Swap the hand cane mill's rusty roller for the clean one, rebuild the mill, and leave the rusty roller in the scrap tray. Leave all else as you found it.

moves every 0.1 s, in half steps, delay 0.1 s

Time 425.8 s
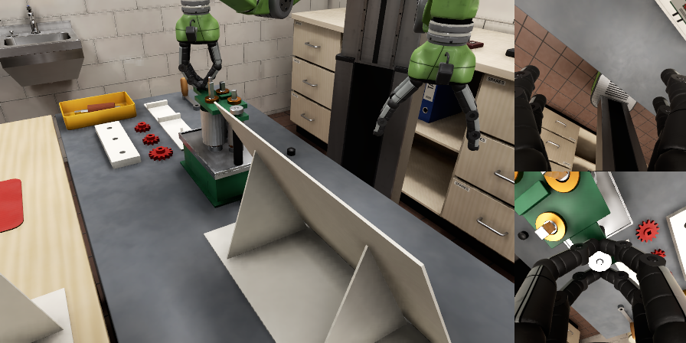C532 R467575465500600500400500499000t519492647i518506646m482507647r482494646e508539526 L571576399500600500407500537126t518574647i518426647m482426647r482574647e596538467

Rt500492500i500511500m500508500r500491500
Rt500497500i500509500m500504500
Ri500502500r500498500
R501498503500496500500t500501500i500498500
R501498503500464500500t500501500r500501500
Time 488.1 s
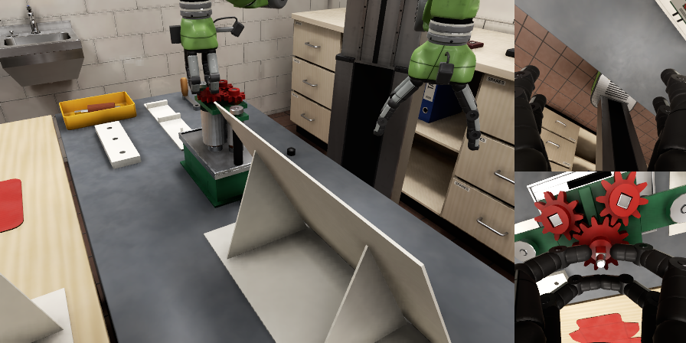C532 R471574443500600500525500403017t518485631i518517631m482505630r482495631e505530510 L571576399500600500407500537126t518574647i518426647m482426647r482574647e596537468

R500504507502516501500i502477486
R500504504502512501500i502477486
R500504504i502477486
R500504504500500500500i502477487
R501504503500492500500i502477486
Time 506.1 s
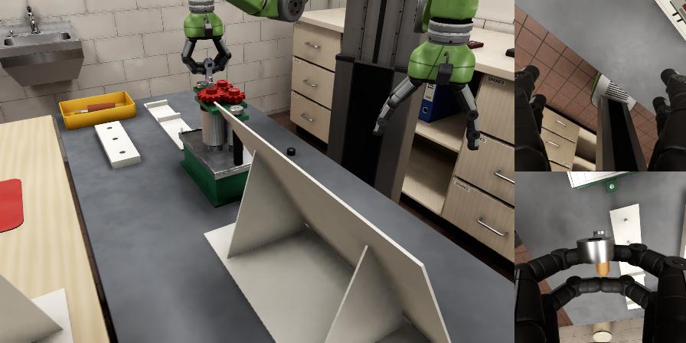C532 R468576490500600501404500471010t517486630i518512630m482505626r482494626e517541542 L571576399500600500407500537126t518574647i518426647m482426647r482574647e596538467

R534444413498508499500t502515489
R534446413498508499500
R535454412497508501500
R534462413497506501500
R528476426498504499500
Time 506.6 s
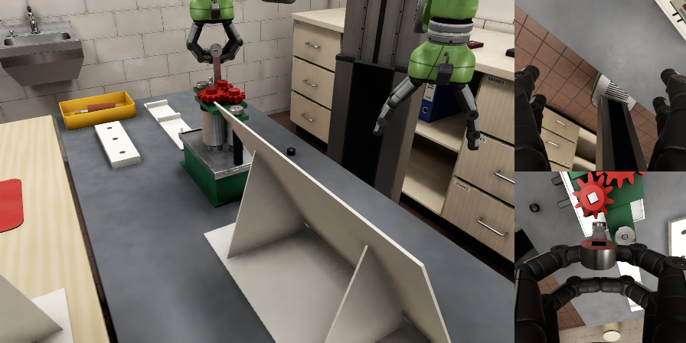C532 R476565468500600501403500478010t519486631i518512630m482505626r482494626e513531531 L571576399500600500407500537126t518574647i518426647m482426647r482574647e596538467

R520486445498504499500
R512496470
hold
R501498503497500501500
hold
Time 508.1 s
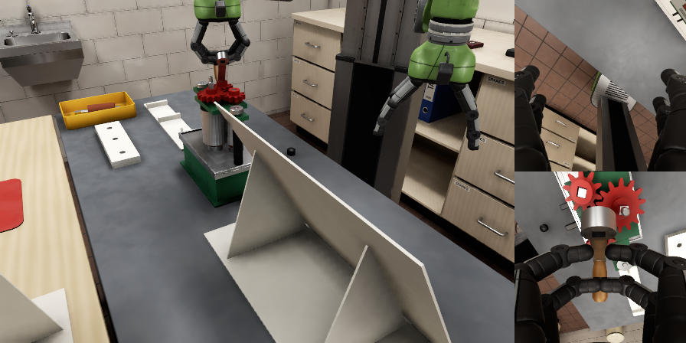C532 R479563458500600500402500480010t519487630i518513630m482505626r482494626e512528522 L571576399500600500407500537126t518574647i518426647m482426647r482574647e596538467

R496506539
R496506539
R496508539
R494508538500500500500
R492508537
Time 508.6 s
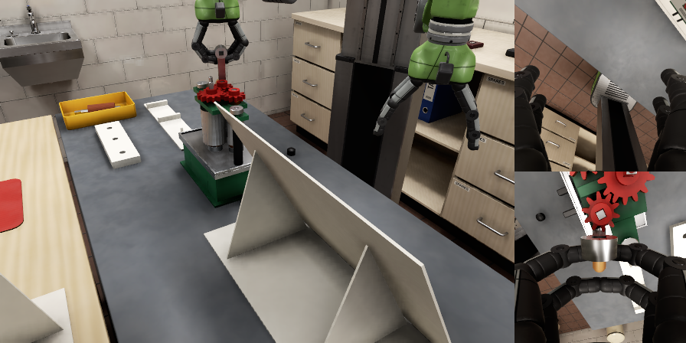C532 R478565468500600500402500480010t519487630i518513630m482505626r482494626e514530529 L571576399500600500407500537126t518574647i518426647m482426647r482574647e596538467

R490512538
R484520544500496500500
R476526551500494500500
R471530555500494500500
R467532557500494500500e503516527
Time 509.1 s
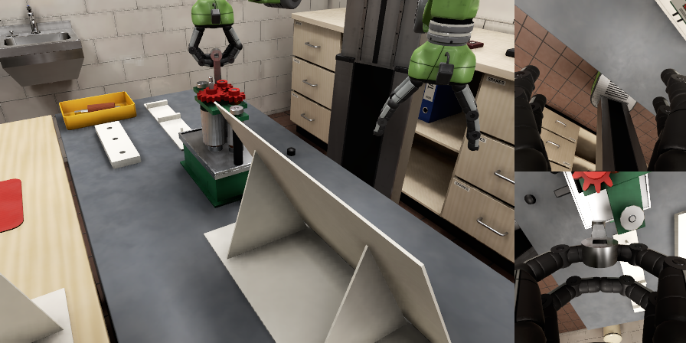C532 R473570479500600499403500477010t519487630i518513631m482505626r482494626e516535537 L571576399500600500407500537126t518574647i518426647m482426647r482574647e596538467

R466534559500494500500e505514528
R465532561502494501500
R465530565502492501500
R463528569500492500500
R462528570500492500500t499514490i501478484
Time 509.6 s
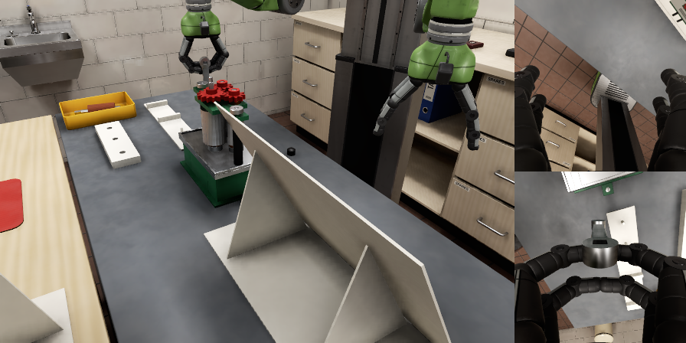C532 R464579495500600500404500471010t519487630i518513631m482505626r482494626e517539545 L571576399500600500407500537126t518574647i518426647m482426647r482574647e596538467

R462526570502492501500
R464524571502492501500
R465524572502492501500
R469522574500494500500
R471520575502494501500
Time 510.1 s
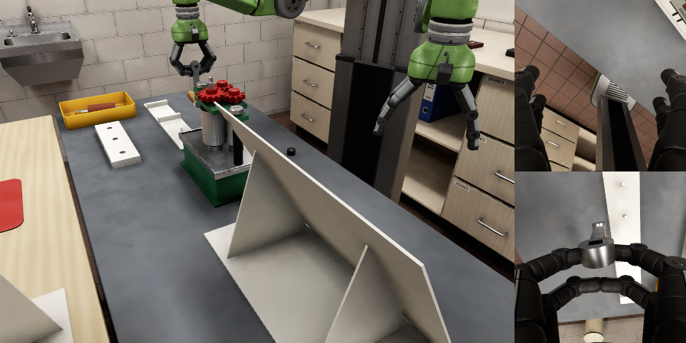C532 R454586514500600500407500464010t517487630i518513631m482505626r482494626e519543550 L571576399500600500407500537126t518574647i518426647m482426647r482574647e596538467

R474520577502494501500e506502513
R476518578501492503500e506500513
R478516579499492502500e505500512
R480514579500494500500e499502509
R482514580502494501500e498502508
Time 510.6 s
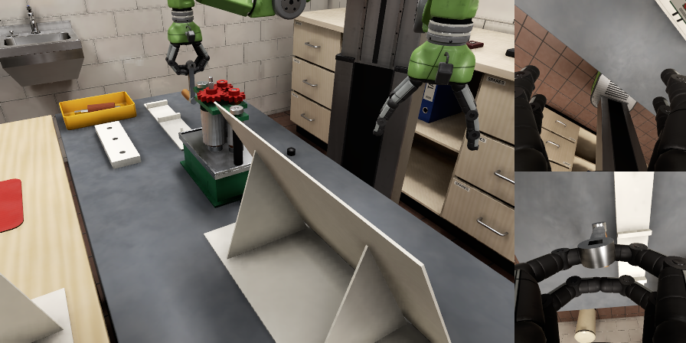C532 R447592534500600499409500458010t517487630i518513631m482505626r482494626e520544554 L571576399500600500407500537126t518574647i518426647m482426647r482574647e596538467

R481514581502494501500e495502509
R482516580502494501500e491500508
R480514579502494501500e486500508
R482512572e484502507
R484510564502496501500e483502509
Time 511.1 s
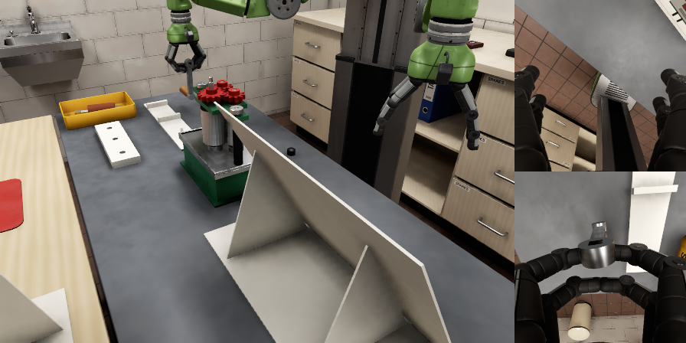C532 R441596555500600499412500453010t517487630i518513631m482505626r482494626e518544556 L571576399500600500407500537126t518574647i518426647m482426647r482574647e596538467

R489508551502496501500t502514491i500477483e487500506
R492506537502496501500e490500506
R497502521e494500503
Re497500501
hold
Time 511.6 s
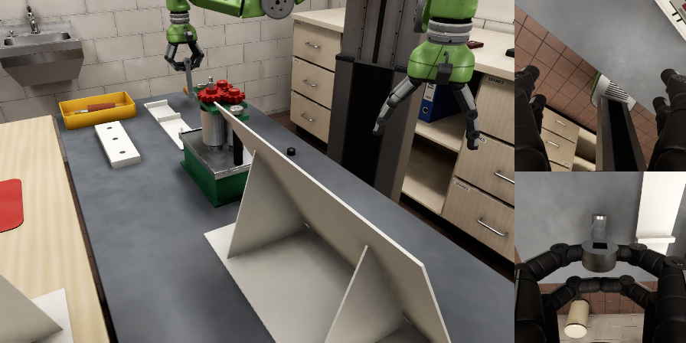C532 R438598565500600500413500451010t520486630i518512630m482505626r482494626e515544558 L571575399500600500407500537126t518574647i518426647m482426647r482574647e596538467

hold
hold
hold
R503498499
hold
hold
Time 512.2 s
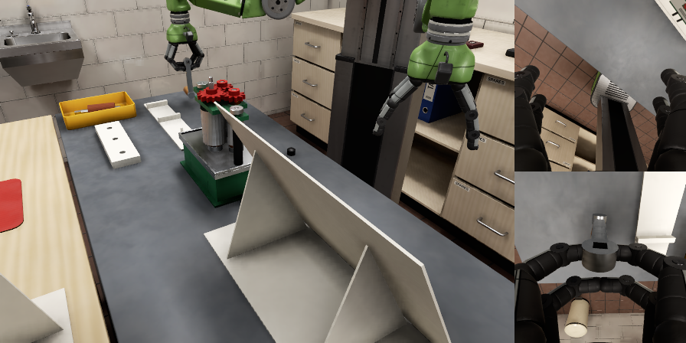C532 R439598565500600500413500451010t520486630i518512630m482505626r482494626e515544558 L571576399500600500407500537126t518574647i518426647m482426647r482574647e596538467

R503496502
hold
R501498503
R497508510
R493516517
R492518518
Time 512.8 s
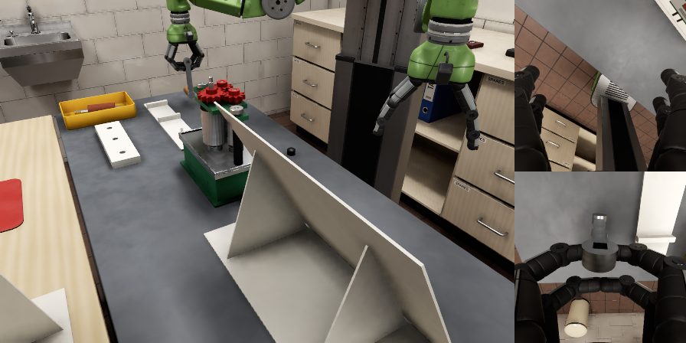C532 R438600566500600500413500451010t520486630i518512630m482505626r482494626e514545558 L571576399500600500407500537126t518574647i518426647m482426647r482574647e596538467

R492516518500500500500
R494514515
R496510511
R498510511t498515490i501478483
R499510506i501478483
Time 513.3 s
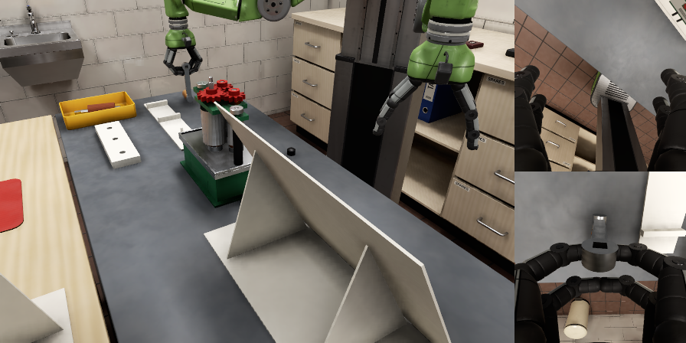C532 R436604570500600500413500451010t520486630i518512630m482505626r482494626e512546559 L571575399500600500407500537126t518574647i518426647m482426647r482574647e596538467

R503508499i501478483
R508504491i501478483
R513500482t501514490i501478483
R517500475i501478483
R519500472i501478483
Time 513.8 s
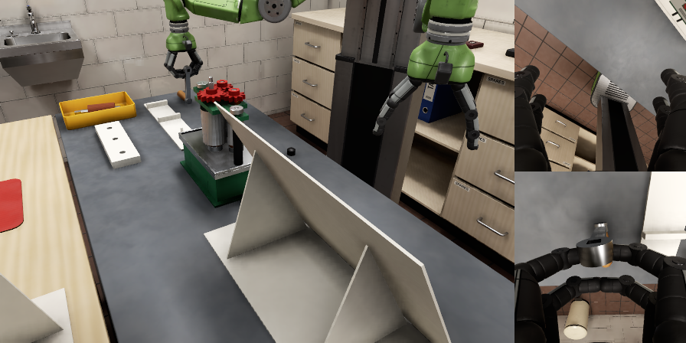C532 R437606568500600500413500451010t517487630i518512630m482505626r482494626e513547558 L571575399500600500407500537126t518574647i518426647m482426647r482574647e596538467

R520502470
R522506466t501512494i500483490m500482489r500519488
R523512465r500519489
R518512473t500500505i500501505m500500504r500501504
R510506487t500501504i500500504m500499504r500502503
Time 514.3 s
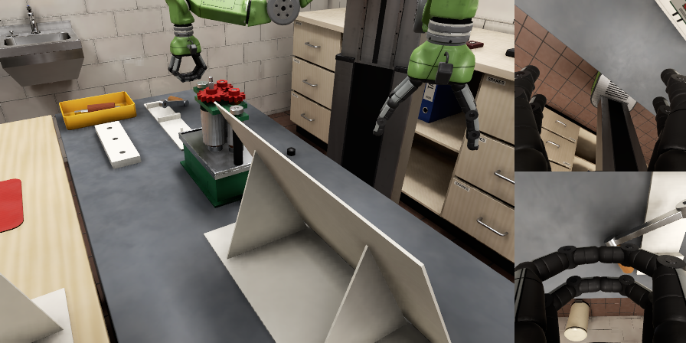C532 R442607559500600500413500451000t519494627i518504627m482505627r482494627e519548557 L571576399500600500407500537126t518574647i518426647m482426647r482574647e596538467

Rt500502503
Rt500506496i500491495m500491495r500510494
Rt500513490i500481486m500481486r500520485
Rt500517486i500475483m500476483r500525483
Rt500509495i500483490m500483490r500517489
Rt500493510i500500509m500499509r500501508
